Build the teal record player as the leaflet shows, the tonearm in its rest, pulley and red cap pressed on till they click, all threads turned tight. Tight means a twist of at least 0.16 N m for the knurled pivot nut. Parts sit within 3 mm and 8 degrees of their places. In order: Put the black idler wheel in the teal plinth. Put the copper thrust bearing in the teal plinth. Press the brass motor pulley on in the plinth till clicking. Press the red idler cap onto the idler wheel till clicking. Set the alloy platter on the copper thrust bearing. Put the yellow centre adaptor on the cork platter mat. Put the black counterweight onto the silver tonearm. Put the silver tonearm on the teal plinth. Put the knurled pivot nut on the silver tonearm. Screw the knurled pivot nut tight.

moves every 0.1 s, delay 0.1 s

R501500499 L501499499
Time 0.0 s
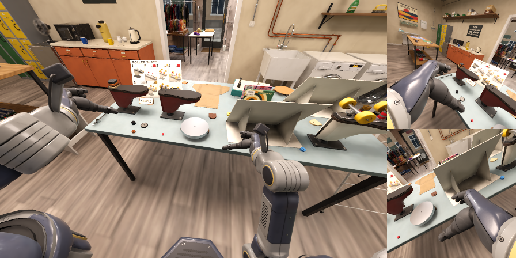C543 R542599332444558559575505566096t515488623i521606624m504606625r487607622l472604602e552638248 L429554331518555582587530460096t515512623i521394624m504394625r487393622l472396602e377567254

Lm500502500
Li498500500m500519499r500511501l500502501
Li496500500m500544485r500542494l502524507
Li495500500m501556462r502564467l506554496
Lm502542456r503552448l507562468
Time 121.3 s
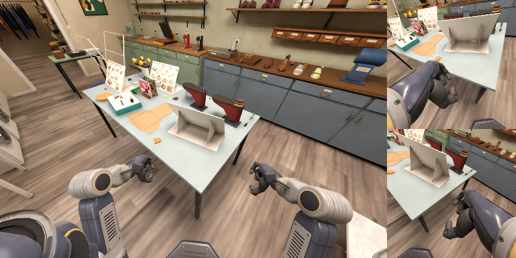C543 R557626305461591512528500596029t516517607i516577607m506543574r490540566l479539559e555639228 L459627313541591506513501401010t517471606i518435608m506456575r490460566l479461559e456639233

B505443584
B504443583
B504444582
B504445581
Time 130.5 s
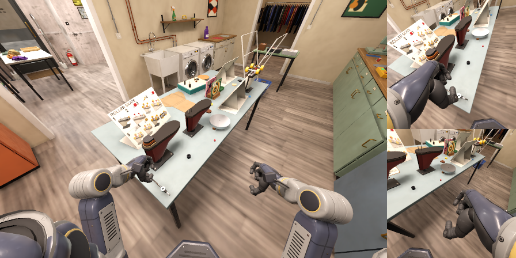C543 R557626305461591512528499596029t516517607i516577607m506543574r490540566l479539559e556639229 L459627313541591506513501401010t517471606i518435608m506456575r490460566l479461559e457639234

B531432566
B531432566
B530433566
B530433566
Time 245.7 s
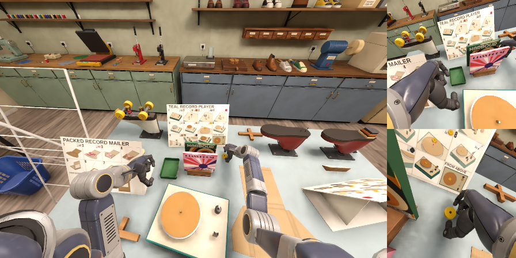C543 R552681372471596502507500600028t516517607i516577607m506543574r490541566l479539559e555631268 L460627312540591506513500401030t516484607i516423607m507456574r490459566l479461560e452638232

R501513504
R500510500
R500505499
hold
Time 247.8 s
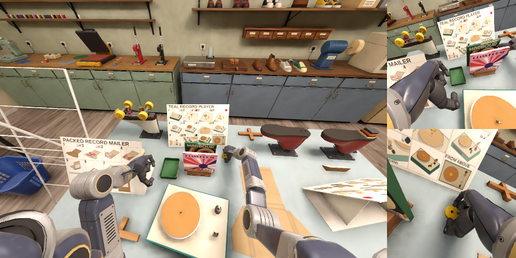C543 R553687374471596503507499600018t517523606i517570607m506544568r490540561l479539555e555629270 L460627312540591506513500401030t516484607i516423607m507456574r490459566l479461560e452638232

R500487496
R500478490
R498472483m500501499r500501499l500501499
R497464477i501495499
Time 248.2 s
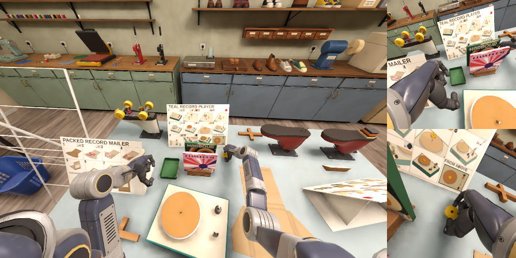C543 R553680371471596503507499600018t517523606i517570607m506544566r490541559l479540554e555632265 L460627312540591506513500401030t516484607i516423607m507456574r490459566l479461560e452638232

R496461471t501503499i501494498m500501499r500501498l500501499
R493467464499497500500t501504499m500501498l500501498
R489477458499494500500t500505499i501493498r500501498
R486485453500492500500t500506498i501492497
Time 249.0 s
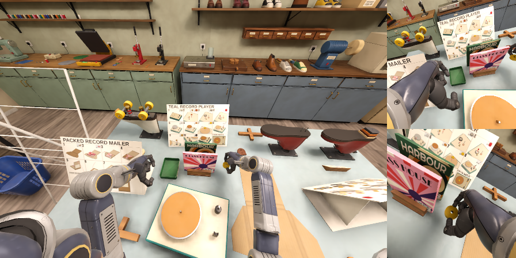C543 R544661336471596499493499600019t517523607i517569608m506545563r490543557l478542551e554639237 L460627312540591506513500401030t516484607i516423607m507456574r490459566l479461560e452638233

R474490456499491500500
R470491459499491501500
R467491462500491501500
R464490465500491500500
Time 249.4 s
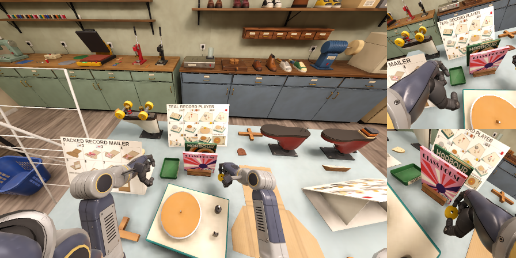C543 R532657318472596495480499598019t517523607i517569608m506545563r490543556l478542551e556638223 L460627312540591506513500401030t516484607i516423607m507456574r490459566l479461560e452638233

R461490467499491500500
R459490469499491501500
R457490471500491501500
R456490471500492500500
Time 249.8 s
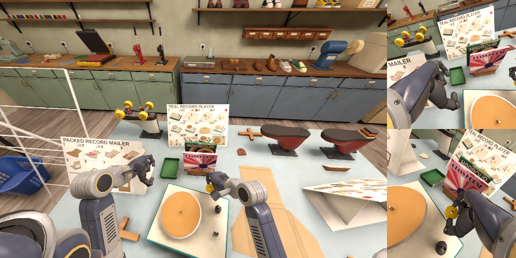C543 R515652304472596491467499594019t517523607i517569608m506545563r490543556l478542551e559637217 L460627312540591506513500401030t516484607i516423607m507456574r490459566l479461560e452638233

R456490470500492500500
R456489471500491500500
R458491472500491500500
R467500477500493501500
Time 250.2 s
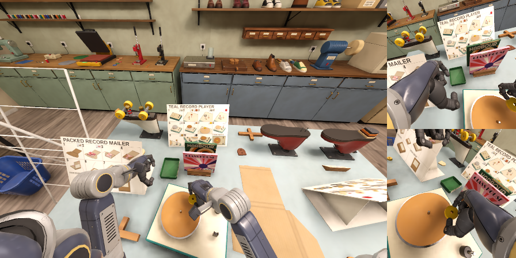C543 R496648291474596488455499589019t517523607i517569608m506545563r490543556l478542551e562637221 L460627312540591506513500401030t516484607i516423607m507456574r490459566l479461560e452638233

R478509484499496501500 L500500499
R489516491t501505498i501493498m500500499
R497518497500499500500t501503499i501495499
R500512499t501502499i501496499m500499500
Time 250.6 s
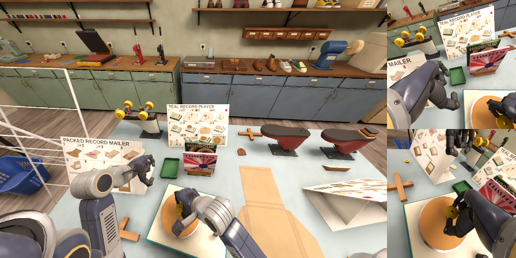C543 R488653285475596485451500587019t517523607i517569608m506545563r490543556l478542551e564637219 L460627312540591506513500401030t516484607i516423607m507456574r490459566l479461560e452638233

Rm500499502r500500501l501500501
hold
hold
R500500499
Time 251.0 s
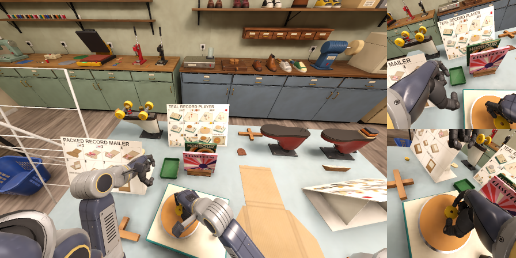C543 R488655285475596485450500587019t518523607i517569608m506544564r490543557l479542552e564637219 L460627312540591506513500401030t516484607i516423607m507456574r490459566l479461560e452638233

hold
R501502499500500501500
R502504499500500502500
R502505499
R502505499501500501500
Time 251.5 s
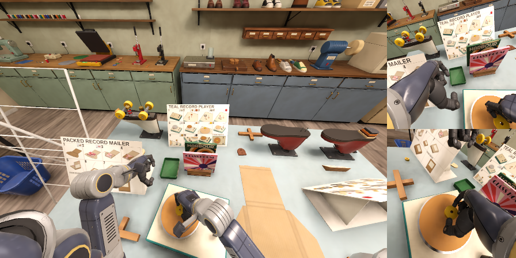C543 R488656286473595485450499587019t518523607i517569608m506544564r490543557l479542552e564636217 L460627312540591506513500401030t516484607i516423607m507456574r490459566l479461560e452638233

R501505499
R500505499
R500505499
R501506499
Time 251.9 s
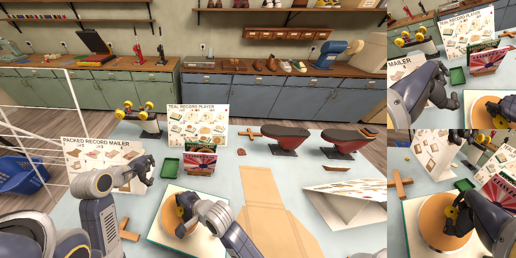C543 R488658286473595486450498587019t518523607i517569608m506544564r490543557l479542552e565636215 L460627312540591506513500401030t516484607i516423607m507456574r490459566l479461560e452638233

R501506499
R500505499
R500505499
R500504499
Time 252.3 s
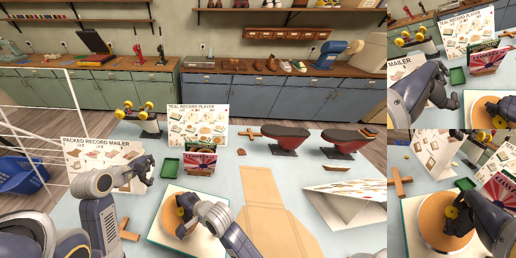C543 R488661286473595486450498587019t518523607i517569608m506544564r490543557l479542552e565636214 L460627312540591506513500401030t516484607i516423607m507456574r490459566l479461560e452638233

R501502499
hold
R500500499
hold
Ri500497499r500500501
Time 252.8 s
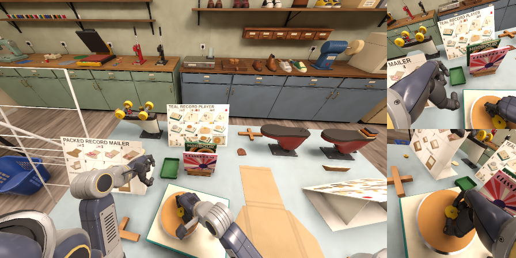C543 R488662286473595486450498587018t518523607i517569608m506544564r490543557l479542552e565636214 L460627312540591506513500401030t516484607i516423607m507456574r490459566l479461560e452638233

Rt500501500i500499500r500500501
Rt500499500i500501500r500500499
Rt500497500i500502500r500500499
Rt500496500i500503499
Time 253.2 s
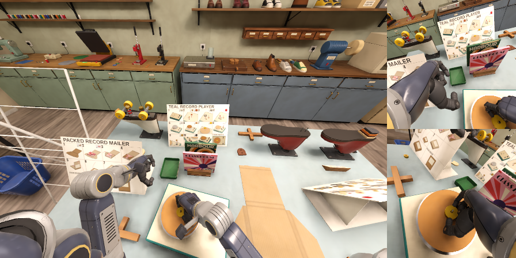C543 R488662286473595486450498587020t518522607i517571608m506544564r490542557l479542552e565636214 L460627312540591506513500401030t516484607i516423607m507456574r490459566l479461560e452638233

Rt498495500i500504499
Rt499497500
Rt499498500i500502500
R500498499
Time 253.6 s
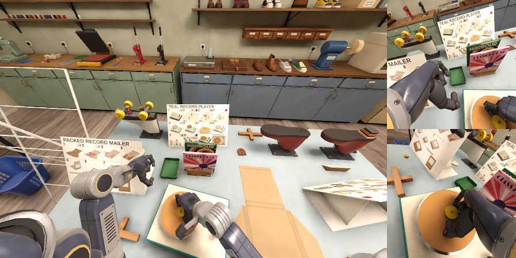C543 R488662286473595486450498587026t517518606i517575607m506544564r490542557l479542552e565636214 L460627312540591506513500401030t516484607i516423607m507456574r490459566l479461560e452638233

R500490499t500499500
R501480499t501500500m500500502r500500502l500499502
R505471500500501500500t500501500i499501500m500499506l500498504
R511466502499503501500m500500506r500498506l500499503
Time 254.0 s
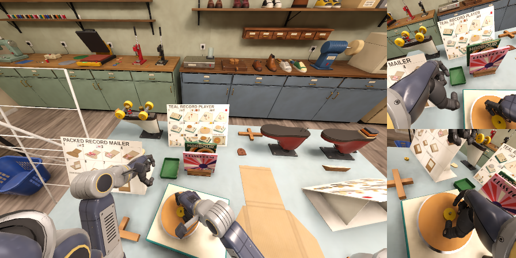C543 R489654286472595486451498587027t517518607i517575607m506544567r490542559l478541554e564636216 L460627312540591506513500401030t516484607i516423607m507456574r490459566l479461560e452638233

R525471506499508501500i499500500m500500506r500498505l500500503
R540479509499514501500m500500504r500500503l500500503
R547484511499516502500m500500503r500500502l500500502
R549485511500516502500r500500502l500500502
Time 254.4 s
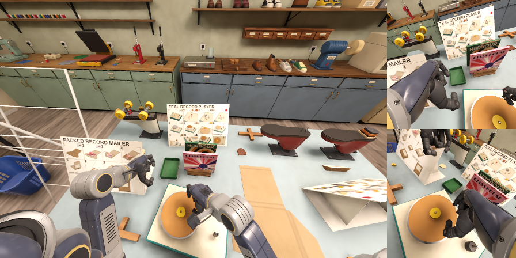C543 R501645289469594490464499593026t517518606i516575607m506544573r490541563l478540557e564636214 L460627312540591506513500401030t516484607i516423607m507456574r490459566l479461560e452638233

R549485511500516502500m500500501
R549485512499516502500r500500502
R548485512499516502500l501499501
R548484512499516502500
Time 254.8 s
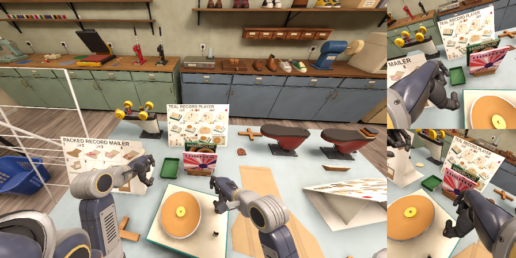C543 R525637296463593498491498600026t517518607i516575607m506544574r490541566l478540559e559634208 L460627312540591506513500401030t516484607i516423607m507456574r490459566l479461560e452638233

R548485512500516501500
R548485512500516501500
R546485511499516502500
R543486510499515502500
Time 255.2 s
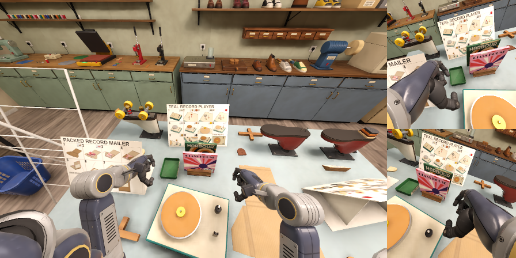C543 R546630302461592507516499599026t517518607i516575607m506544574r490541566l479539559e553637217 L460627312540591506513500401030t516484607i516423607m507456574r490459566l479461560e452638233

R534490508499511501500
R523493505500507500500
R511496502500504500500
hold
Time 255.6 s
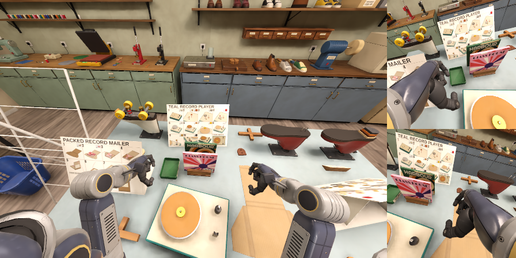C543 R557627305461591511528500596026t517518607i516575607m506544574r490541566l479539559e552638226 L460627312540591506513500401030t516484607i516423607m507456574r490459566l479461560e452638233

hold
hold
hold
hold
B498499500
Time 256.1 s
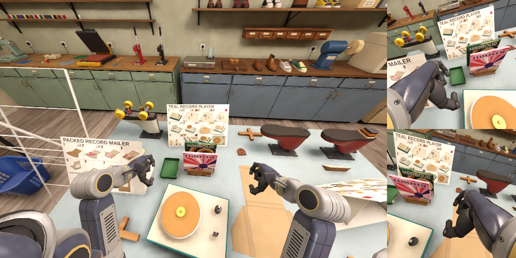C543 R557627305461591511528500596026t517518607i516575607m506544574r490541566l479539559e552639226 L460627312540591506513500401030t516484607i516423607m507456574r490459566l479461560e452638233

B491497500
B480493500
B469489500
B460486500
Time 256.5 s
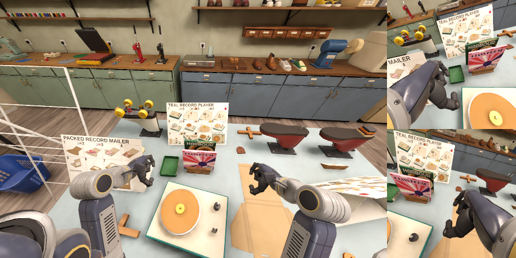C544 R557627304461591511528501596026t517518607i516575607m506544574r490541566l479539559e553638223 L460627311541591505513500401030t516484607i516423607m507456574r490459566l479461560e453638230

B453484500
B446482500
B442480500
B439479500
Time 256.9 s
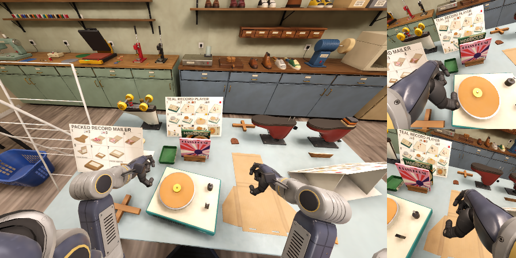C543 R557627305461591511528500596026t517518607i516575607m506544574r490541566l479539559e553638225 L460627312540591506513500401030t516484607i516423607m507456574r490459566l479461560e452638232

B438479500
B438479500
B440480500
B445481500
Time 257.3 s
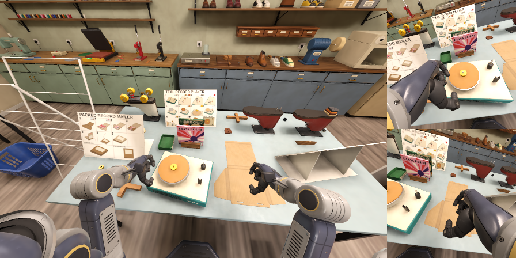C543 R557627305461591511528500596026t517518607i516575607m506544574r490541566l479539559e552639227 L460627312540591506513501401030t516484607i516423607m507456574r490459566l479461560e452638233

B451483500
B459486500
B467489500
B477492500
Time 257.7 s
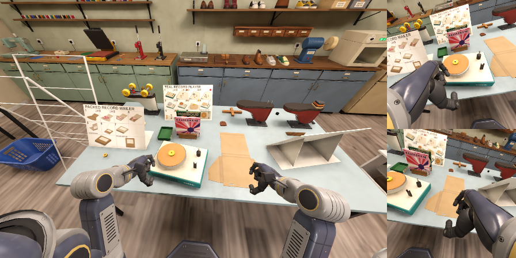C543 R556627306461591511528500596026t517518607i516575607m506544574r490541566l479539559e552639227 L460627313540591506513501401030t516484607i516423607m507456574r490459566l479461560e451639234

B487496500
B496498500
B498496502
B496491506
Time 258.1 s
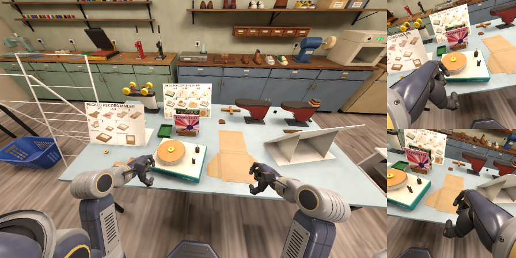C543 R557627305461591511528500596026t517518607i516575607m506544574r490541566l479539559e553639226 L460627312540591506513500401030t516484607i516423607m507456574r490459566l479461560e452638233

B492485509
B489480512
B487476515
B484471518
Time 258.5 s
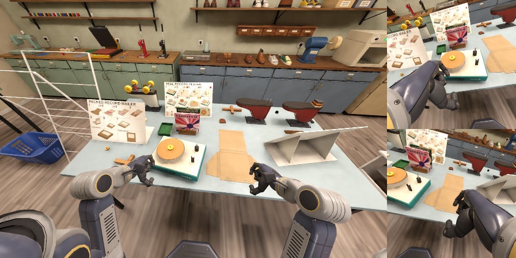C543 R557627305461591511528500596026t517518607i516575607m506544574r490541566l479539559e552638226 L460627312540591506513500401030t516484607i516423607m507456574r490459566l479461560e451638233

B482466521
B480462524
B478458527
B476454529
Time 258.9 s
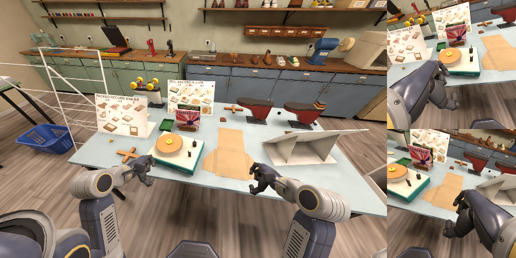C543 R557627305461591511528500596026t517518607i516575607m506544574r490541566l479539559e553638226 L460627312540591506513500401030t516484607i516423607m507456574r490459566l479461560e453638232

B475450531
B473447533
B471444534
B470442536
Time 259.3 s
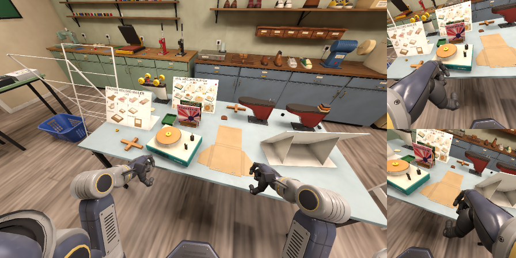C543 R557627305461591511528500596026t517518607i516575607m506544574r490541566l479539559e553639226 L460627312540591506513500401030t516484607i516423607m507456574r490459566l479461560e452638233

B470440538
B469438539
B468436539
B467435540
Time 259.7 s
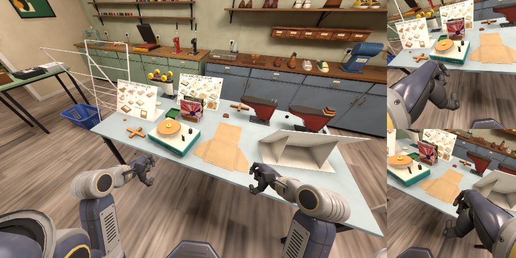C543 R557627305461591511528500596026t517518607i516575607m506544574r490541566l479539559e550639228 L460627312540591506513500401030t516484607i516423607m507456574r490459566l479461560e449638236

B467435540
B467435540
B467435540
B467436540
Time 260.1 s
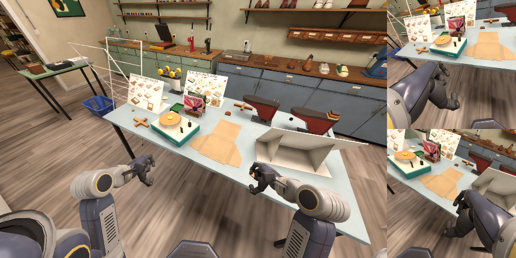C543 R557627305461591511528500596026t517518607i516575607m506544574r490541566l479539559e553639226 L460627312540591506513501401030t516484607i516423607m507456574r490459566l479461560e452638233

B468437540
B469438538
B470440537
B471443535
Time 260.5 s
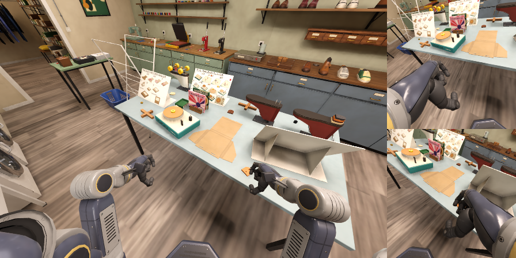C543 R557627305461591511528500596026t517518607i516575607m506544574r490541566l479539559e552639227 L460627312540591506513501401030t516484607i516423607m507456574r490459566l479461560e452638233

B472446534
B474449532
B475453530
B477456527
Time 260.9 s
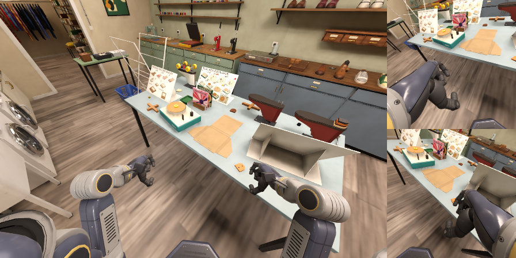C543 R556627305461591511528500596026t517518607i516575607m506544574r490541566l479539559e552639227 L460627312540591506513501401030t516484607i516423607m507456574r490459566l479461560e452638233

B479460525
B481464523
B484469520
B486473516
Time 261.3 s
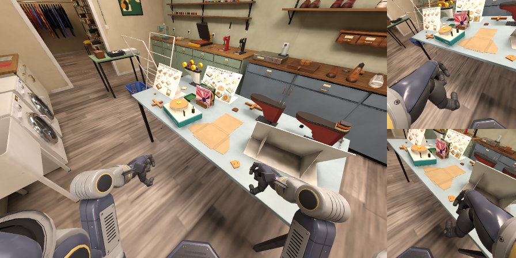C543 R556627305461591511528500596026t517518607i516575607m506544574r490541566l479539559e552639227 L460627312540591506513501401030t516484607i516423607m507456574r490459566l479461560e451638233

B488478513
B491483511
B494489508
B496494504
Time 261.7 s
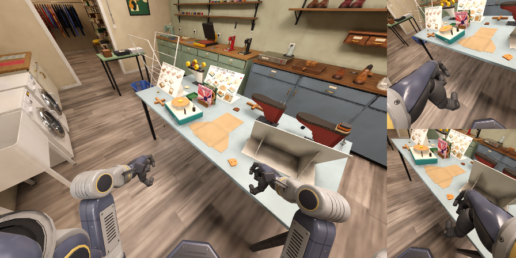C543 R556627305461591511528500596026t517518607i516575607m506544574r490541566l479539559e551639227 L460627312540591506513501401030t516484607i516423607m507456574r490459566l479461560e451638234

B498497502
B498496502
B496492505
B493486509
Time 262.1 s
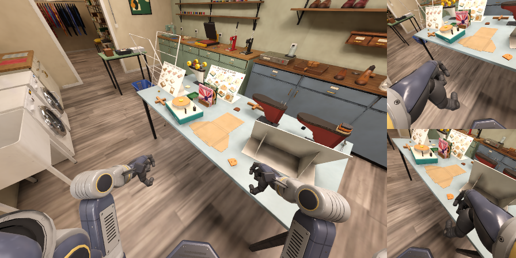C543 R557627305461591511528500596026t517518607i516575607m506544574r490541566l479539559e554638225 L460627312541591506513500401030t516484607i516423607m507456574r490459566l479461560e453638232

B490480512
B487475515
B484471518
B482467521
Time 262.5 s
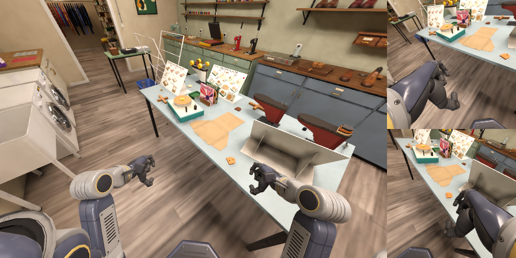C543 R557627305461591511528500596026t517518607i516575607m506544574r490541566l479539559e551638226 L460627312540591506513500401030t516484607i516423607m507456574r490459566l479461560e451638234

B481462523
B479458526
B476454529
B474451531
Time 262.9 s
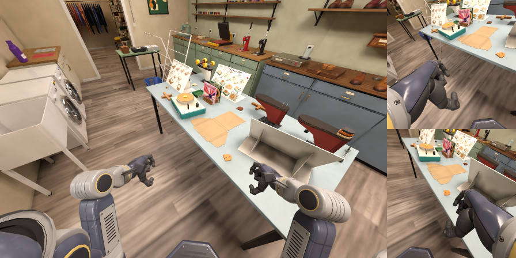C543 R557627305461591511528500596026t517518607i516575607m506544574r490541566l479539559e553638226 L460627312540591506513500401030t516484607i516423607m507456574r490459566l479461560e453638232

B473447533
B472444534
B471441536
B470439537
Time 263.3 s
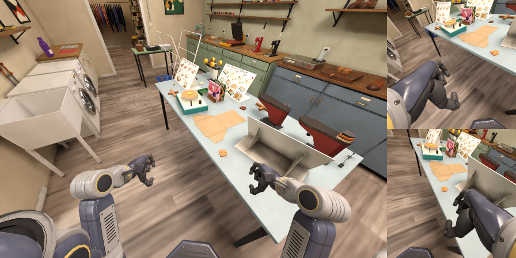C543 R557627305461591511528500596026t517518607i516575607m506544574r490541566l479539559e553639226 L460627312540591506513500401030t516484607i516423607m507456574r490459566l479461560e452638233

B469437539
B468436540
B467436540
B467435540
